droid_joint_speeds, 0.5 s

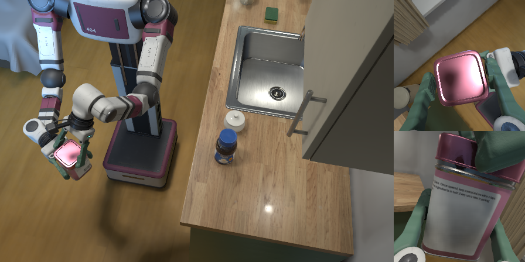R joints 35 -2 52 -82 51 -98, 594 40 1132, 48 88 4, 88 -48 0, 82. L joints 61 11 77 -151 103 -2, 595 37 1207, 45 -33 -83, -47 -88 9, 81. Torso joints 897. Camera 1024 475 2162, -52 -6 -85, -18 98 3

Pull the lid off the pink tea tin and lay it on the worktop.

[0.00, 0.00, 0.00, 0.00, 0.00, 0.00, 0.28, 0.10, 0.05, -0.04, 0.06, 0.05, 0.03, 0.28, 0.000]
